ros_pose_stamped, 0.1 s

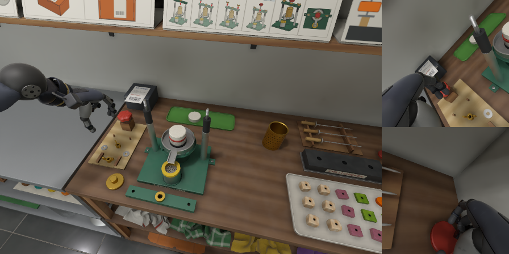R 593 -669 4, -1 1 -100, 81 -58 -2, 31, tips 16 15 108, 16 80 110, 6 43 69, -10 40 61, -21 40 56. L 501 330 173, 0 1 -100, -94 34 0, 62, tips 15 -8 124, 24 -85 125, 6 -85 125, -10 -40 66, -21 -39 59. Base. Camera 130 9 573, 68 8 -73, 11 -99 0
right_pose: {position: {x: 0.5929, y: -0.6687, z: 0.0040}, orientation: {x: -0.889, y: -0.458, z: 0.004, w: 0.008}}
right_gripper: {position: 0.0311}
right_thumb: {thumb_x: 0.0157, thumb_y: 0.0154, thumb_z: 0.1077}
right_index: {index_x: 0.0155, index_y: 0.0795, index_z: 0.1096}
right_middle: {middle_x: 0.0060, middle_y: 0.0435, middle_z: 0.0691}
right_ring: {ring_x: -0.0095, ring_y: 0.0404, ring_z: 0.0615}
right_little: {little_x: -0.0212, little_y: 0.0401, little_z: 0.0555}
left_pose: {position: {x: 0.5005, y: 0.3298, z: 0.1727}, orientation: {x: -0.573, y: 0.819, z: 0.002, w: 0.002}}
left_gripper: {position: 0.0622}
left_thumb: {thumb_x: 0.0154, thumb_y: -0.0080, thumb_z: 0.1244}
left_index: {index_x: 0.0238, index_y: -0.0851, index_z: 0.1255}
left_middle: {middle_x: 0.0063, middle_y: -0.0852, middle_z: 0.1251}
left_ring: {ring_x: -0.0102, ring_y: -0.0399, ring_z: 0.0660}
left_little: {little_x: -0.0211, little_y: -0.0389, little_z: 0.0595}
base: {forward: 0.0000, left: 0.0000, turn_left: 0.000}

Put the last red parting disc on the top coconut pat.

right_pose: {position: {x: 0.5925, y: -0.6689, z: 0.0137}, orientation: {x: -0.889, y: -0.458, z: 0.004, w: 0.008}}
right_gripper: {position: 0.0281}
right_thumb: {thumb_x: 0.0152, thumb_y: 0.0176, thumb_z: 0.1075}
right_index: {index_x: 0.0158, index_y: 0.0769, index_z: 0.1091}
right_middle: {middle_x: 0.0060, middle_y: 0.0435, middle_z: 0.0693}
right_ring: {ring_x: -0.0096, ring_y: 0.0404, ring_z: 0.0613}
right_little: {little_x: -0.0209, little_y: 0.0401, little_z: 0.0555}
left_gripper: {position: 0.0618}
left_thumb: {thumb_x: 0.0154, thumb_y: -0.0077, thumb_z: 0.1244}
left_index: {index_x: 0.0238, index_y: -0.0853, index_z: 0.1255}
left_middle: {middle_x: 0.0063, middle_y: -0.0846, middle_z: 0.1251}
left_ring: {ring_x: -0.0103, ring_y: -0.0399, ring_z: 0.0659}
left_little: {little_x: -0.0208, little_y: -0.0388, little_z: 0.0595}
